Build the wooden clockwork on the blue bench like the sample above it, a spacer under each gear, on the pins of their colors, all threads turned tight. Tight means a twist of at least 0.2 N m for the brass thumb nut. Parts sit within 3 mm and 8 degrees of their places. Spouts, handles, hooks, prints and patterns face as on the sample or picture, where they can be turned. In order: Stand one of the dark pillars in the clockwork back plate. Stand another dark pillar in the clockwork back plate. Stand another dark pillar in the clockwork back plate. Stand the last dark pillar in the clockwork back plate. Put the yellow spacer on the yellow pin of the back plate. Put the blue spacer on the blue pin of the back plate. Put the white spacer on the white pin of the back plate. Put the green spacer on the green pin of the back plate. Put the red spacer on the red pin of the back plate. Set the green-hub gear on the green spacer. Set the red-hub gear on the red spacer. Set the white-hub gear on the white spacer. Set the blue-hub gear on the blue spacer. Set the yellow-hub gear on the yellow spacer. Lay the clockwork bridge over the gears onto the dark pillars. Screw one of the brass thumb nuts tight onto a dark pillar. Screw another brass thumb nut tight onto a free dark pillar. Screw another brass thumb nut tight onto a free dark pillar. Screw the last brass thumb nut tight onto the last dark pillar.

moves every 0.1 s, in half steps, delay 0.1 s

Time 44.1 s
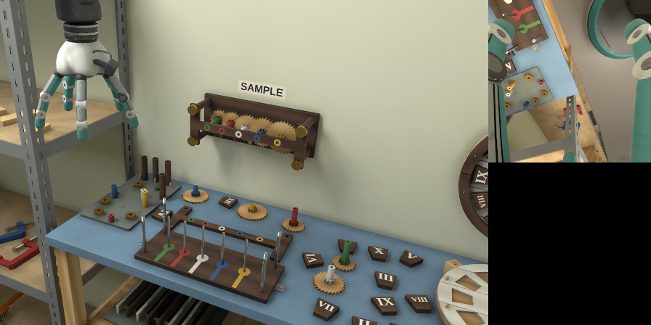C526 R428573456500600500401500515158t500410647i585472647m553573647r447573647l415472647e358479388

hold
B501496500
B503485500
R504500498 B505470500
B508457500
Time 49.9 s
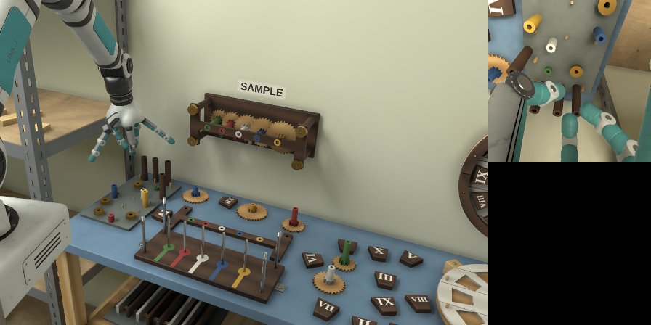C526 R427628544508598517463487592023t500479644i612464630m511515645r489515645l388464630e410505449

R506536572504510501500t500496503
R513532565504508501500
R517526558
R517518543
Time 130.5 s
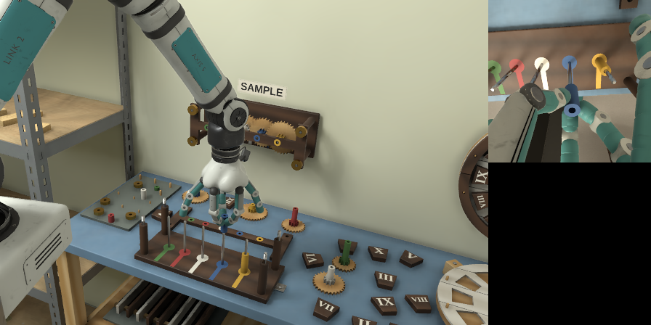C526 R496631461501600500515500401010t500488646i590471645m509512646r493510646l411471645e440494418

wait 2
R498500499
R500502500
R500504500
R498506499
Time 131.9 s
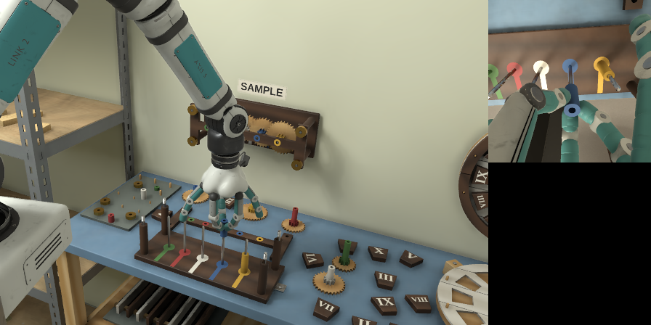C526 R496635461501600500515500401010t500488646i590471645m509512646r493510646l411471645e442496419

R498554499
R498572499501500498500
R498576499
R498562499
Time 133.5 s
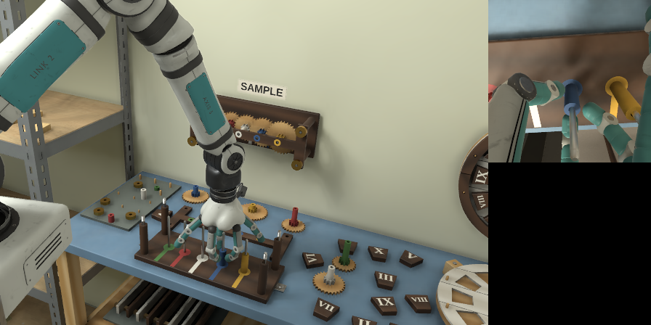C526 R496656461502600501515500401028t500478647i603467637m514518646r488517646l396466637e452507427

R500460497500498500500i508497494l493498494
R496432499500494500500
R495408504500492500500
R483408520499484502500i501500499
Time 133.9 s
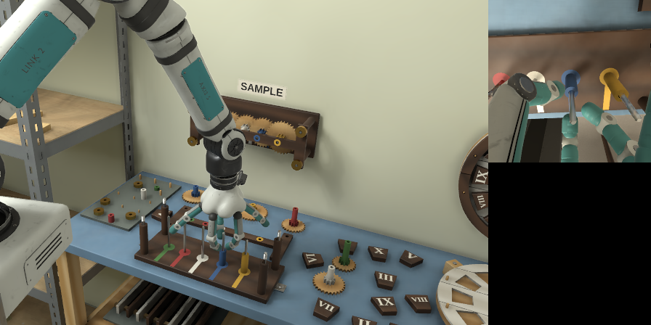C526 R496645462502600501518500402028t500478647i612464630m513518646r488518646l388464630e448502424

R462428544499474502500
R446462565500466500500
R439498574499464502500
R437522580499464502500
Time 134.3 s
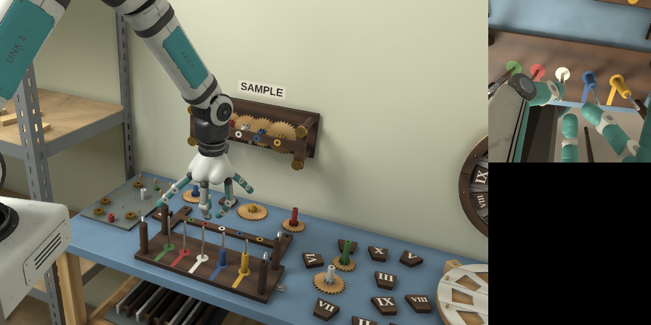C526 R487632472502600501538500408028t500478647i613464629m513518646r488518646l388464630e437495422

R436530582500462500500
R434530581502462501500
R434528578502464501500
R435526579502464501500
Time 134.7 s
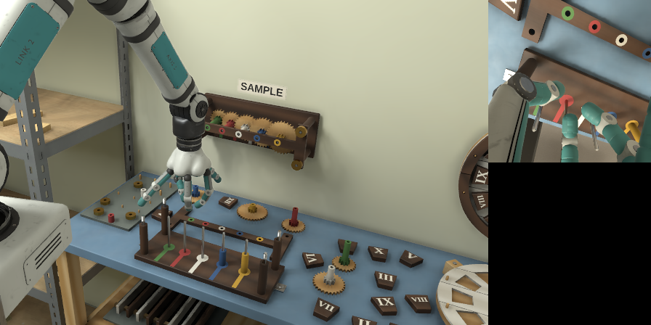C526 R472639491501600500563499422028t500478647i613464629m513518646r488518646l388464630e434500433

R434526581502462501500
R434524581502462501500
R434524581502462501500
R435522579502464501500
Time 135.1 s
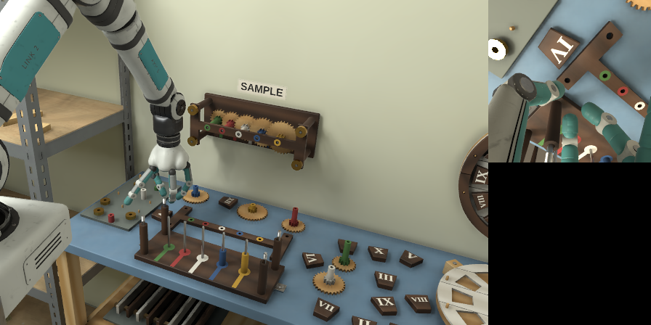C526 R458645509501600500583499444028t500478647i613464629m513518646r488518646l388464630e429507445

R435522579499464502500
R437520580500462500500
R438520579502464501500
R446516565502470501500
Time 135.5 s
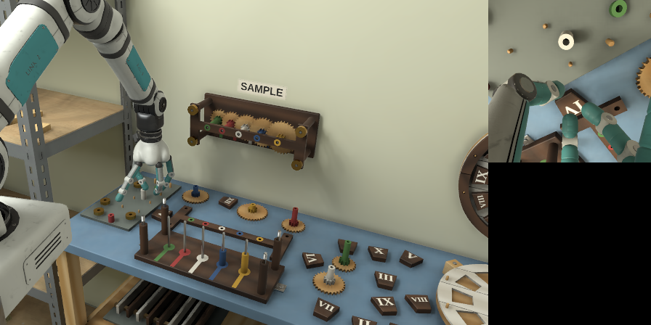C526 R443650528501600500595499470028t500478647i613464629m513518646r488518646l388464630e422516456

R459512547502478501500
R477506527502486501500
hold
hold
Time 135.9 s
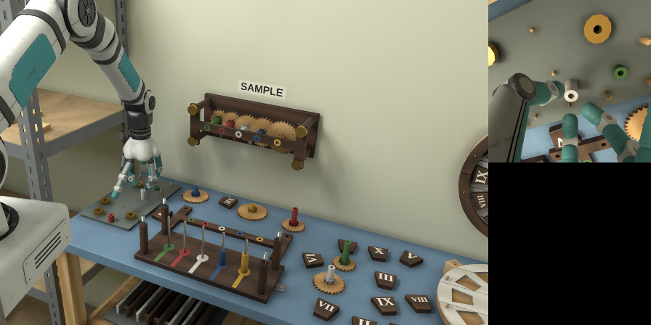C526 R435653537500600500599500484028t500478647i613464629m513518646r488518646l388464630e418523462

R501498498
hold
R501506498
R504518498
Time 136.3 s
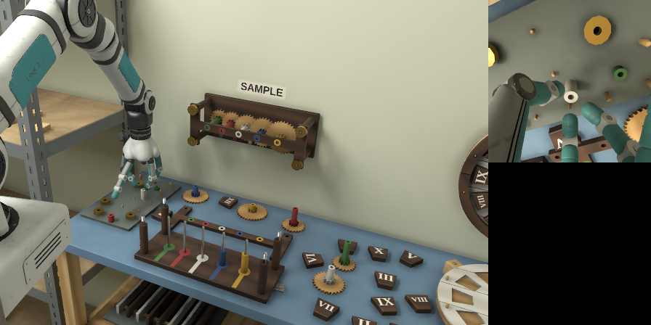C526 R435653537500600500599500484028t500478647i613464629m513518646r488518646l388464630e418523462

R504524498
R501524498502500501500
R501516498t500504500m498497500r501497500
R501508498t500505500m497496500r502496500
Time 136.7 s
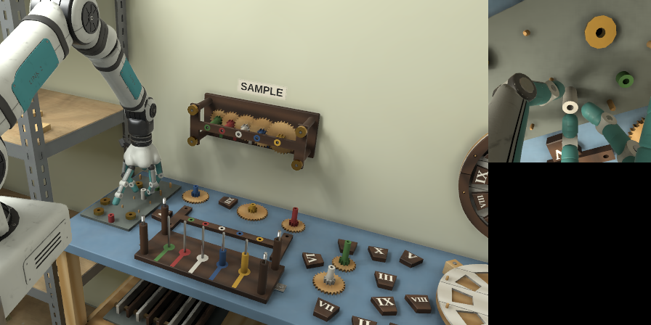C526 R435659537499600500599501484027t500478647i613464629m513517646r488518646l388464630e419526463

Rt500505500m497496500r503496500
Rt500505500m497496500r503496500
Rt500505500m497496500r503496500
Rt500505500m497496500r503496500
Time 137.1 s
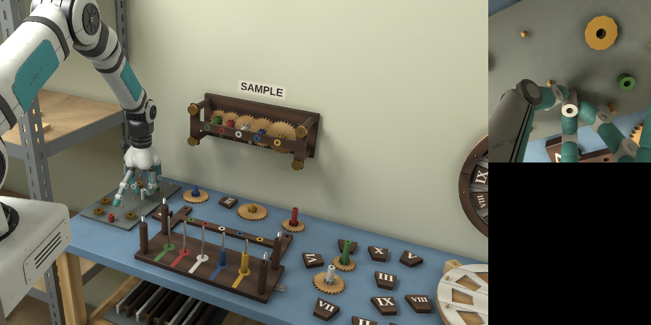C526 R435659537499600501599501484016t500485647i613464629m509513647r491513647l388464630e419527464

Rt500501500
Rt500504497i499500501m498496497r502496497l501500501
R501492498t500508495i495501504m496494495r505494495l505501504
R501482498t500512493i494502505m494492494r506492494l506502505
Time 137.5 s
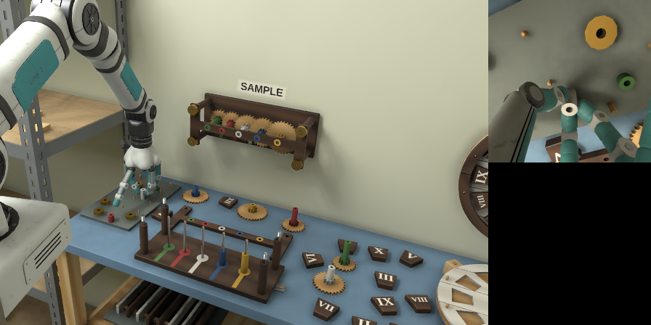C526 R435659537499600500599501484012t500486647i612464630m508511647r492511647l388464630e419527464

R502476497i494502505m494493495r506493495l506502505
R502476497i494502505l506502505
R501482498t500510494i494502505l506502505
Ri494502504l506502504
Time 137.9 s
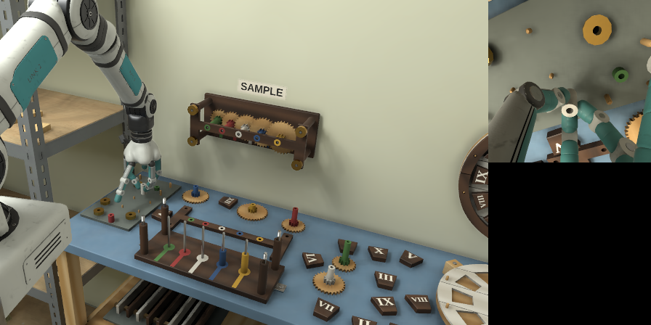C526 R436655537500600501599501484011t500487646i605466636m508511646r492511646l396466636e419524462

Ri494502504l506502504
Ri493502504l507502504
Ri493502504l507502504
Ri493502504l507502504
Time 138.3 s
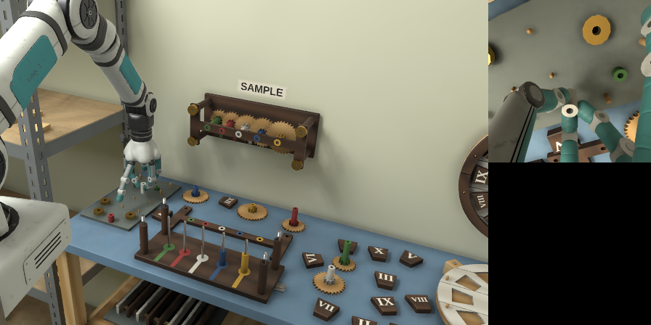C526 R436654537499600501599501484011t500487646i597468641m508511646r492511646l403469641e418524462

Ri494502503l506502503
R502498497
hold
hold
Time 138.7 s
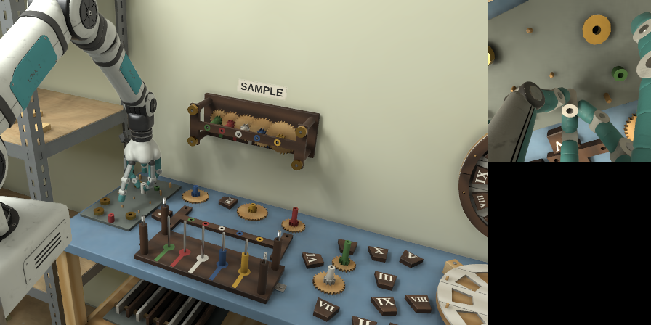C526 R436654537499600500599501484011t500487646i590471644m508511646r492511646l410471645e418524462

hold
R502474497500494500500
R504450491500488500500
R514432478500478500500
R525428464500470500500
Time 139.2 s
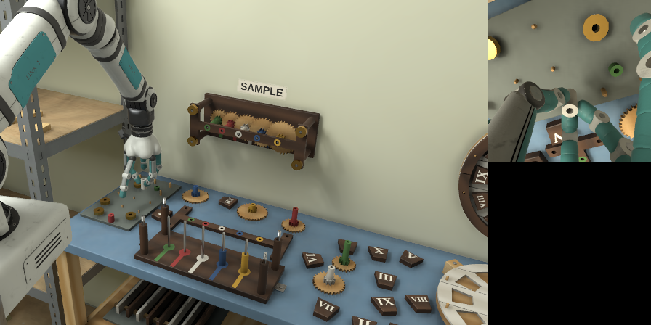C526 R436649536500600500599501489011t500487646i590471644m508511646r492511646l410471645e418520460

R537438448500466500500
R545456434500466500500
R552472424500466500500
R554484418498464499500
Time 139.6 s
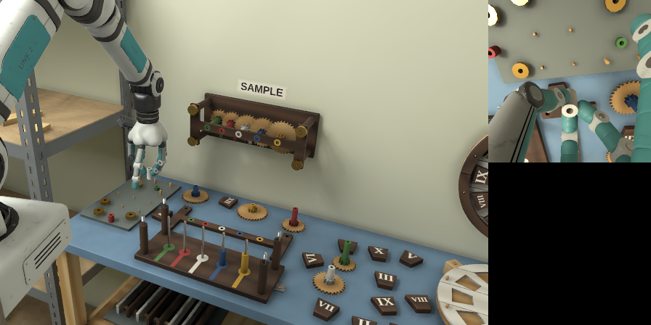C526 R444636526500600501599500513011t500487646i590471644m508511646r492511646l410471645e420508450

R556488417498464499500
R556488417499464502500
R557488418499464502500
R558488416498464499500
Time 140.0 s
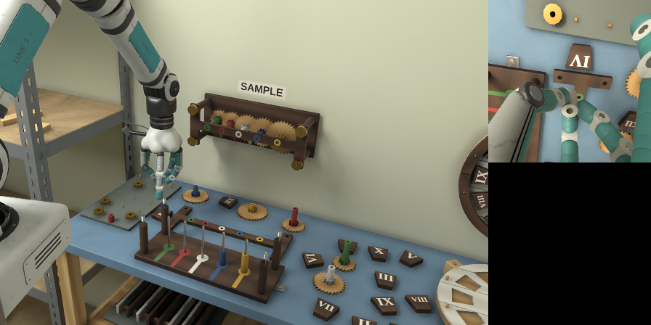C526 R456633508499600501592500540011t500487646i590471644m508511646r492511646l410471645e425501440

R557488415498464499500
R556488417500466500500
R556488417500466500500i499500501m493494495
R554488418498464499500
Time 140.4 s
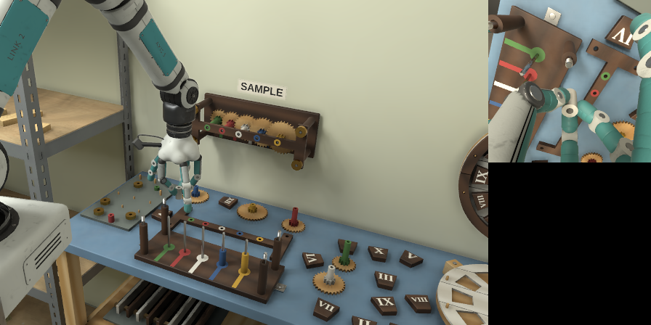C526 R469631489499600500577500563011t500487646i590471644m508511646r492511646l410471645e430496430

R552492424498464499500
R548498431500464500500
R537504445500466500500
R527512458498468499500
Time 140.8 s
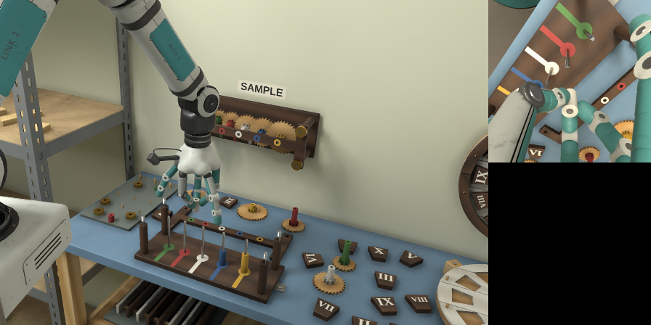C526 R481630473499600500557500582011t500487646i589471645m508511646r492511646l410471645e433493422

R515516474498476499500
R506514489498484499500
R501508496
R498502499501498498500
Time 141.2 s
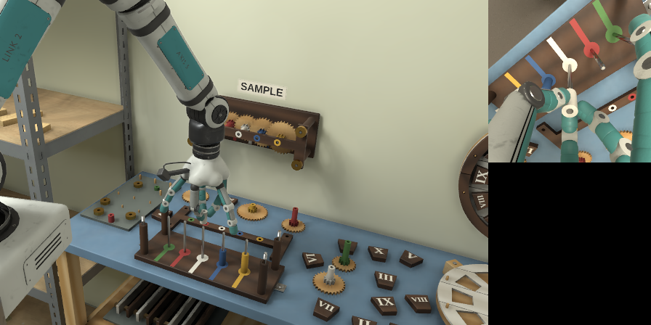C526 R485633467499600499540501592011t500487646i589471645m508511646r492511646l410471645e436494421

R498498499
hold
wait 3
R497498498
hold
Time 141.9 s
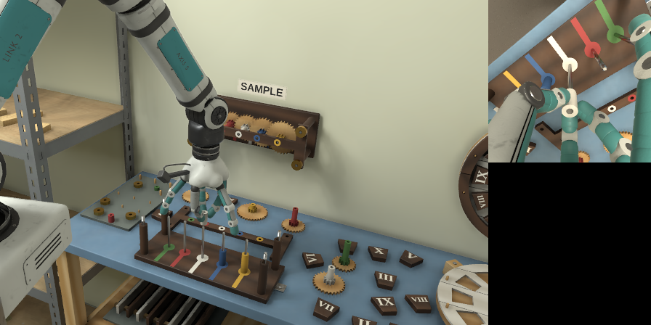C526 R485633467500600500539500592011t500487646i589471645m508511646r492511646l410471645e436494421

R498498499
hold
hold
R500502497
R501506498
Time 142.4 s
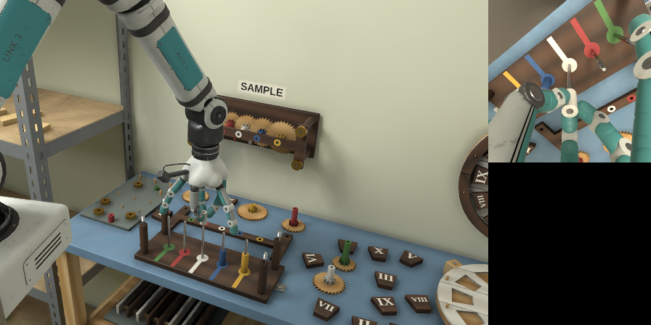C526 R485633467500600500540500592011t500487646i589471645m508511646r492511646l410471645e436494421

R500508500
R500510500
R498510499
R500510497t500509495m494493495r507492494
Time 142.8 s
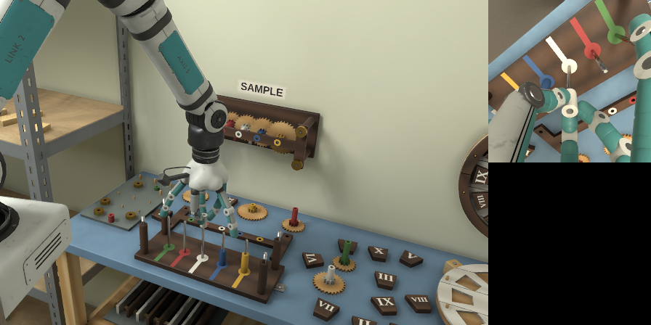C526 R485636467500600500540500592011t500487646i589471645m508511646r492511646l410471645e437495422

R500508497
R500506497
hold
hold
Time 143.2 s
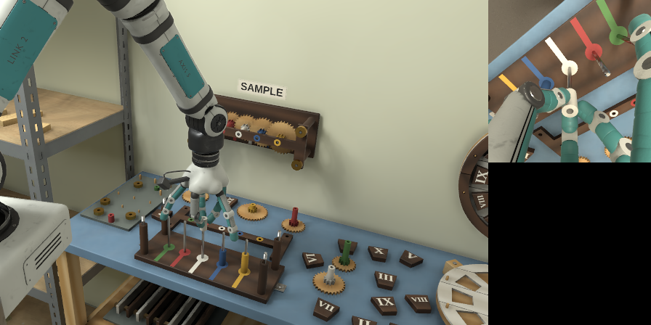C526 R485637467500600500540500592011t500487646i589471645m508511646r492511646l410471645e438496423

R498526499
R498554499
R501572498
R501576498
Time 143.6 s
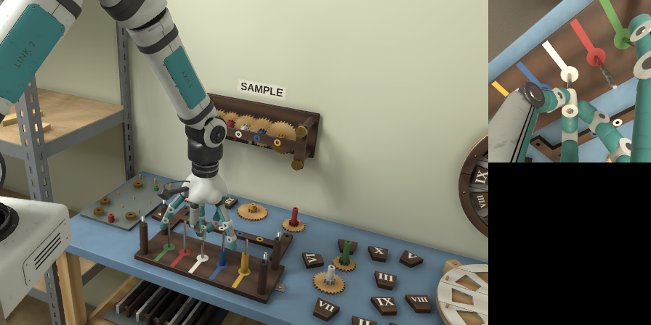C526 R485646467500600500540500592011t500487646i589471645m508511646r492511646l410471645e441499425

R498562499
R498542499t500507496m495495496r505495496
R500522497t500502499m498498499r502498499
Rt500499500m500501500r500501500
